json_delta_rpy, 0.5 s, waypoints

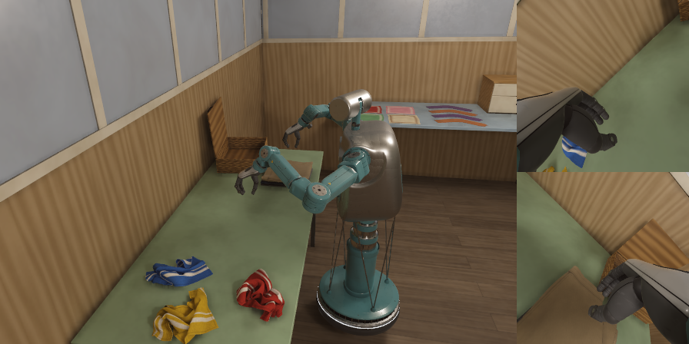R 426 -252 233, 0 0 -100, 100 0 0, 29, tips 15 25 125, 21 69 125, 4 69 125. L 543 330 233, 1 0 -100, -100 0 -1, 29, tips 15 -25 124, 21 -69 125, 4 -69 125. Base. Camera 150 1780 1040, 21 -88 -43, -98 -22 -3

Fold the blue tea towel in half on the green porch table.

{"right": {"position": {"x": 0.7, "y": 0.2, "z": -0.1}, "thumb": {"thumb_x": -0.1, "thumb_y": 0.1, "thumb_z": 0.1}, "index": {"index_x": -0.1, "index_y": -0.6, "index_z": 0.0}, "middle": {"middle_x": 0.0, "middle_y": 0.2, "middle_z": 0.1}}, "left": {"position": {"x": 0.6, "y": 0.0, "z": -0.4}, "thumb": {"thumb_x": 0.0, "thumb_y": 0.9, "thumb_z": 0.4}, "index": {"index_x": 0.0, "index_y": 0.3, "index_z": 0.2}, "middle": {"middle_x": 0.0, "middle_y": -0.6, "middle_z": 0.2}}, "base": {"forward": -15.6, "left": 147.9, "turn_left": 0.0}}
